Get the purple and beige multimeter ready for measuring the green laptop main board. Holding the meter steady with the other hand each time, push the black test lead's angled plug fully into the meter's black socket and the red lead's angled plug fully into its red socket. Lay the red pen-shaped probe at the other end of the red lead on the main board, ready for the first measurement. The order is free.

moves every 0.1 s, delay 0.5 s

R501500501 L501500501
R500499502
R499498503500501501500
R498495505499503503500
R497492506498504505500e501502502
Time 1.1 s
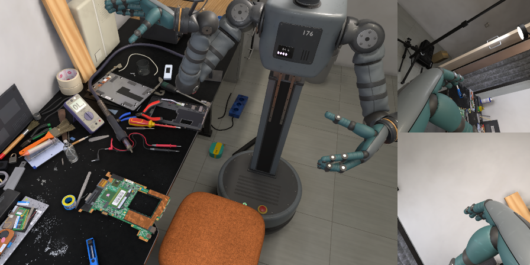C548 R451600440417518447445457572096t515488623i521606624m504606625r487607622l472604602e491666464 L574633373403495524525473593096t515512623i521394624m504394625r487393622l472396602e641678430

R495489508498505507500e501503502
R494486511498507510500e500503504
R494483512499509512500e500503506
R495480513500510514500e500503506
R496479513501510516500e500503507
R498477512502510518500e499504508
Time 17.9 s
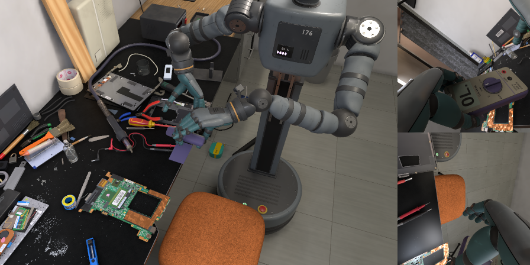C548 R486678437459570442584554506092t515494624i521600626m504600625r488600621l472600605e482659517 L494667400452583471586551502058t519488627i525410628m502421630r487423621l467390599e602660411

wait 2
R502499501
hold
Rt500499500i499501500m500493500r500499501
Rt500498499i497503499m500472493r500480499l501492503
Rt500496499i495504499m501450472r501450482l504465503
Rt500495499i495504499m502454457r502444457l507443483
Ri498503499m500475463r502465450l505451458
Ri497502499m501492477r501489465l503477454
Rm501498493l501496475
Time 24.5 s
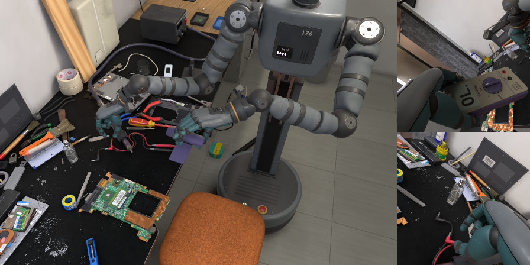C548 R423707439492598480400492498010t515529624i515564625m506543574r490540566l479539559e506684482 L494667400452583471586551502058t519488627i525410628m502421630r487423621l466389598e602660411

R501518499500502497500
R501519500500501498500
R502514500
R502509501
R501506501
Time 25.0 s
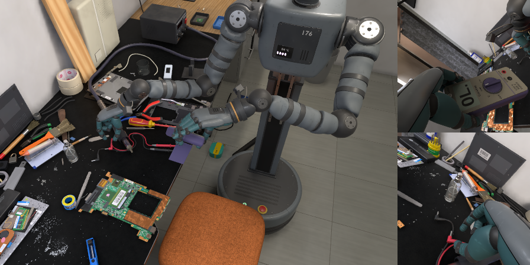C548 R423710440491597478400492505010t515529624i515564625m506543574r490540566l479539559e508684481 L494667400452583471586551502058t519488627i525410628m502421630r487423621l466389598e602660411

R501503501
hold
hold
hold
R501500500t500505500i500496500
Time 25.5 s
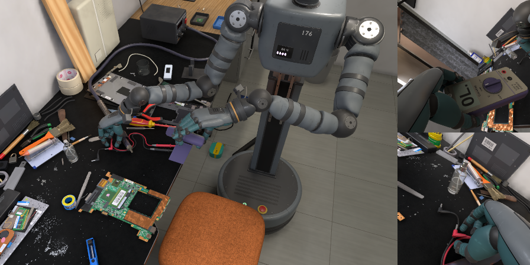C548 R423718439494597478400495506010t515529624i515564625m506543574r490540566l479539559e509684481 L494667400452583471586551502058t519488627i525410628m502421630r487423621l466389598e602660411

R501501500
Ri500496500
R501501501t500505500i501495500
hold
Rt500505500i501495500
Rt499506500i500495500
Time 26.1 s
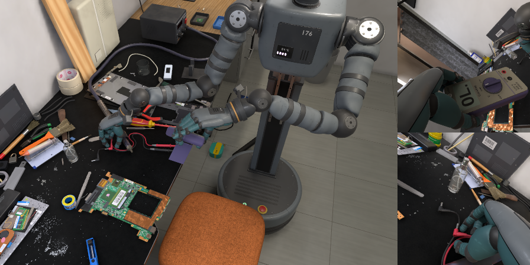C548 R423719439494597478400495506007t515531624i515562625m506543574r490540566l479539559e509684481 L494667400452583471586551502058t519488627i525410628m502421630r487423621l466389598e602660411

Ri500495500
Rt500506498i501496498
Rt501513496i502488496m500500498r500501498l500500499
R501500501t501519494i503483494m500500497r500500497l500500497
R501499501t501519494i503483494m500500497
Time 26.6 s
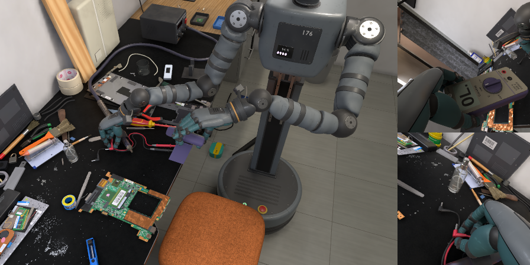C548 R423719439494597478400495506000t515535625i516556626m506543574r490540566l479539559e509684481 L494667400452583471586551502058t519488627i525410628m502421630r487423621l466389598e602660411

Rm500500497r500500497l501501497
Rt501513496i501488496m500500497r500500497
Rt501509497i498492497m500500497l501501498
Rm500500497r500501497l500500498
Rm500500497l500500498
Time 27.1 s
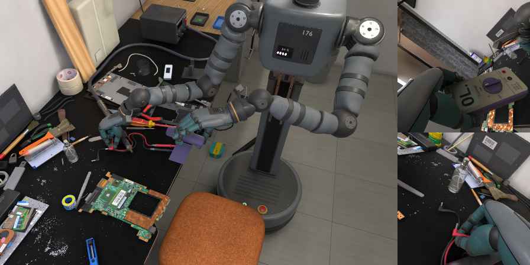C548 R423719439494597478400495506000t515538625i517553626m506543572r490540564l479539557e509684481 L494668400452583471586550502058t519488627i525410628m502421630r487423621l466389598e602660411

Rm500501498l500501498
hold
Ri501494498m500501499r500502499
R504492497499500498500 L500501499500501500500
R508480490497499495500 L498504496499503500500
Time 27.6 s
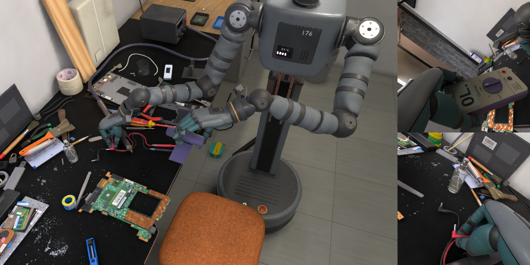C548 R423719439494597478400495506000t513536625i517551625m506543567r490540559l479540554e509684481 L494667400452583471586551502058t519488627i525410628m502421630r487423621l466389598e602660411

R512476480494497493500 L497507493498505500500
R517484471492496489500 L497507493498505500500
R520491467490495486500 L497507493498505500500
R521492468489495485500 L497507493498505500500
R520490474490495485500 L497507493498505500500
R520487482490495485500 L497507493498505500500
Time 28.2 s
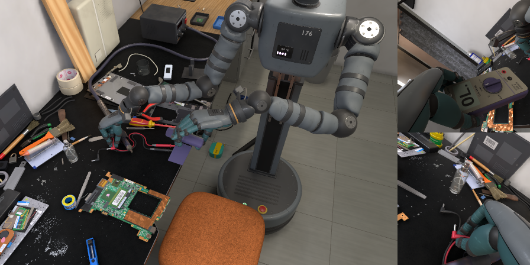C548 R424716437498597476400499506000t513536625i517551625m506545565r490542558l479541552e508684480 L493669399452583471586550500058t519488627i525410628m502421630r487423621l466389598e602659411

R519485487490496485500 L496507494498505500500
R518484489490496485500 L496507494498505500500
R520484492489495485500 L497507494498505500500
R523484496489495485500 L497507494498505500500
R528484502490495485500 L497506494498504500500e493489499
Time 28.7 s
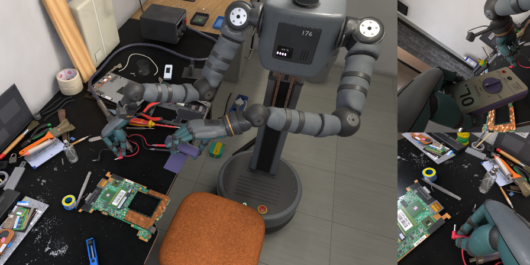C548 R435709420524589461403524495000t513536625i517551625m506545565r490542558l479541552e505680470 L491673395450582473586549489058t519488627i525410628m502421630r487423621l466389598e602655408

R533484508490495485500 L498505494498503500500e492492500
R536485512490495485500t503513497e507507507 L500502497499502500500e494496501
R536485512490495485500t503514496i501492497e506511517
R537485513490495485500t503516495i501491497m500500499r500500499l500500499e505512523
R537485513490495484500t503518494i502489496m500500498e507512524 L502499502
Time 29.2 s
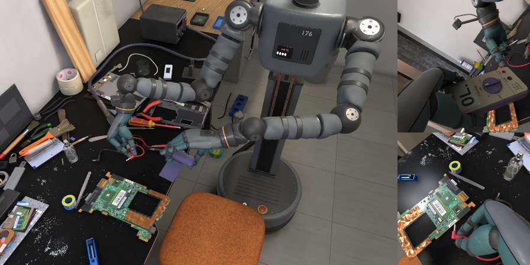C548 R447700414551569449415548480000t513536625i517551625m506545565r490542558l479541552e504677466 L488678391447581475585548479058t519488627i525410628m502421630r487423621l466389598e599649406

R535487509490495485500t503519493i502488495e509510522
R533491503491496487500t503519493i502486494r499501499e510509518
R526497496494497491500e509507514
R516503491t503514496i502488495e504503511
R507505491t504512496i502489496e500501507
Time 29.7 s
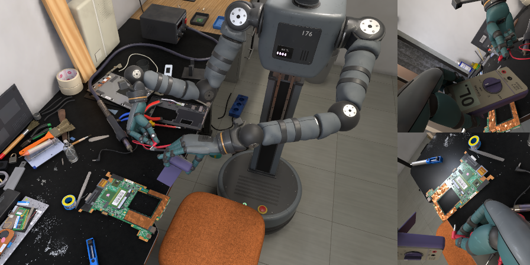C548 R466691420572542444433564463000t513536626i517550625m506545565r490542558l479541552e508682472 L487680389447581475584548475058t519488627i525410628m502421630r487423621l466389598e598647406

R503503496t503508498i501493498
Rm500500501
Rr500499501l500500501
hold
hold
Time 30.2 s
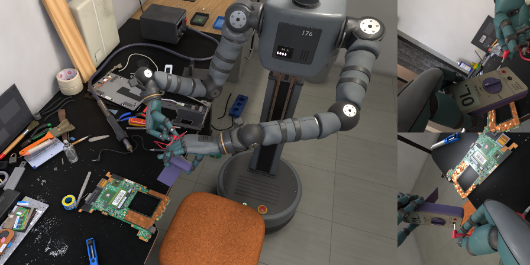C548 R481687420581520445449570451000t513539624i517551625m506545563r489543556l478541551e513686481 L487680388447581475584548475058t519488627i525410628m502421630r487423621l466389598e597647406

R501499500
L502498502
hold
hold
hold
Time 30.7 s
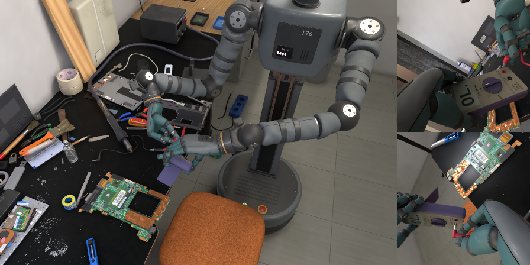C548 R482688419581520445449570450000t514538625i517552626m506545564r490542557l478541552e513686482 L487680389447581475584548475058t519488627i525410628m502421630r487423621l466389598e597647406

R501501500501497497500e491497503
R501502499503495494500e484495506
R499503498503496495500e484495505
R499503497501498497500
hold
Rt501509497m500500501e496498502
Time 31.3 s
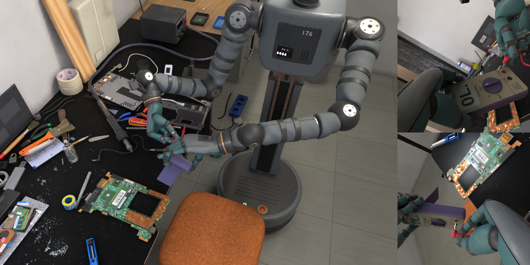C548 R482688418581519445450571450000t514538625i517552626m506545564r490542557l478541552e513686482 L487679389447581475584548475058t519488627i525410628m502421630r487423621l466389598e597647406

hold
hold
hold
R501499500e495498503
R501500499e494498505
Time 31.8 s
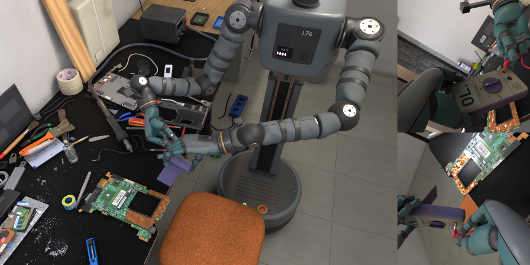C548 R481689417585515450457575450000t514538625i517552626m506545564r490542557l478541552e508685484 L487679389447581475584548475058t519488627i525410628m502421630r487423621l466389598e597647406

R500501499e493497504
R500501499e494497503
R500500499e493497503
R500501498500500500500e493498503
R500501499e494498502 L502498502
